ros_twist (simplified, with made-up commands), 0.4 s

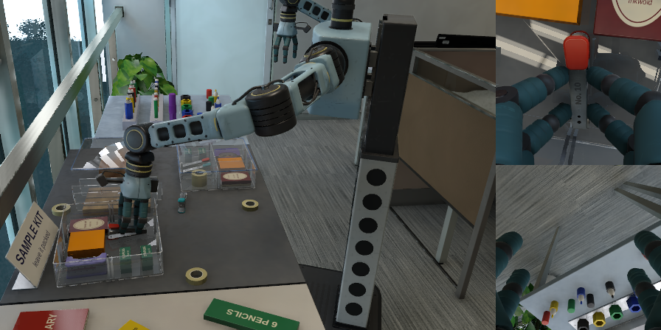R 271 -388 1061, 0 0 -100, 17 98 0, 90, tips 19 -53 131, 19 53 131, -19 53 131, -19 -53 131. L 458 554 828, 12 20 -97, 57 -82 -10, 11, tips 19 13 131, 19 -14 131, -19 -13 131, -19 15 131. Base. Camera -32 1424 1451, 21 -88 -42, -97 -25 4

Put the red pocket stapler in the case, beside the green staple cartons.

right_twist: {linear: {x: 0.000, y: 0.000, z: 0.000}, angular: {x: 0.00, y: 0.00, z: 0.00}}
right_gripper: {position: 0.090}
right_thumb: {thumb_x: 0.000, thumb_y: 0.000, thumb_z: 0.000}
right_index: {index_x: 0.000, index_y: 0.000, index_z: 0.000}
right_middle: {middle_x: 0.000, middle_y: 0.000, middle_z: 0.000}
right_ring: {ring_x: 0.000, ring_y: 0.000, ring_z: 0.000}
left_twist: {linear: {x: -0.013, y: 0.013, z: 0.032}, angular: {x: 0.00, y: 0.00, z: -0.02}}
left_gripper: {position: 0.000}
left_thumb: {thumb_x: 0.000, thumb_y: -0.013, thumb_z: -0.008}
left_index: {index_x: 0.000, index_y: 0.017, index_z: -0.009}
left_middle: {middle_x: 0.000, middle_y: 0.016, middle_z: -0.009}
left_ring: {ring_x: 0.000, ring_y: -0.017, ring_z: -0.010}
cmd_vel: {linear: {x: 0.000, y: 0.000}, angular: {z: 0.000}}
